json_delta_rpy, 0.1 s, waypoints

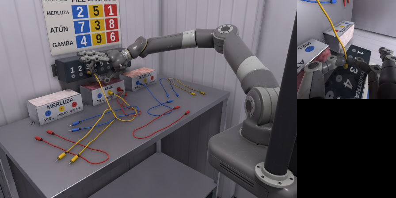R 768 293 162, 25 89 -39, -8 42 91, 0, tips 0 -14 157, 30 102 173, 0 8 159, -30 104 172. Base. Camera -266 682 475, 76 -52 -39, -58 -82 -2

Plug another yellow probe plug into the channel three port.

{"arm": {"position": {"x": -0.4, "y": -0.7, "z": 0.4}, "rotation": {"roll": 0.1, "pitch": 0.0, "yaw": 0.5}, "grip": 0.12, "thumb": {"thumb_x": 0.0, "thumb_y": -7.6, "thumb_z": 1.0}, "index": {"index_x": 0.0, "index_y": 21.1, "index_z": -14.3}, "middle": {"middle_x": 0.0, "middle_y": 11.6, "middle_z": 0.8}, "ring": {"ring_x": 0.0, "ring_y": 19.9, "ring_z": -13.9}}, "base": {"forward": -0.4, "left": 0.0, "turn_left": 0.0}}
